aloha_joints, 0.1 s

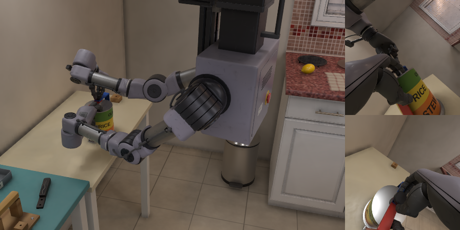R joints 59 -19 41 -48 -103 89, 667 -184 210, 1 0 -100, 12 -99 0, 30, tips 11 22 124, 22 68 125, 5 68 125, -12 42 56, -28 40 51. L joints 40 -13 53 79 -69 -87, 625 -115 133, 19 -78 -60, -14 58 -80, 61, tips 14 -9 125, 24 -85 126, 5 -85 125, -11 -40 66, -27 -37 60. Torso joints 555. Base. Camera -269 1056 932, 37 -80 -48, -90 -43 2
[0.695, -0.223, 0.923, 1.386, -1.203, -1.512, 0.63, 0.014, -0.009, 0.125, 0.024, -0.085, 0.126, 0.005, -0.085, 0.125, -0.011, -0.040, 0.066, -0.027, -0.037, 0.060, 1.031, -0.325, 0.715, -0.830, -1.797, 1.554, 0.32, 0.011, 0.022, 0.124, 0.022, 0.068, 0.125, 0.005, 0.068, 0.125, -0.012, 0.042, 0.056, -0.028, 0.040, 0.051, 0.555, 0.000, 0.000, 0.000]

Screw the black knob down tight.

[0.693, -0.225, 0.921, 1.375, -1.204, -1.506, 0.60, 0.015, -0.009, 0.125, 0.024, -0.085, 0.125, 0.005, -0.079, 0.125, -0.011, -0.041, 0.065, -0.027, -0.037, 0.059, 1.050, -0.323, 0.682, -0.820, -1.803, 1.571, 0.32, 0.014, 0.023, 0.124, 0.022, 0.068, 0.125, 0.005, 0.068, 0.125, -0.012, 0.042, 0.056, -0.027, 0.039, 0.051, 0.555, 0.000, 0.000, 0.000]
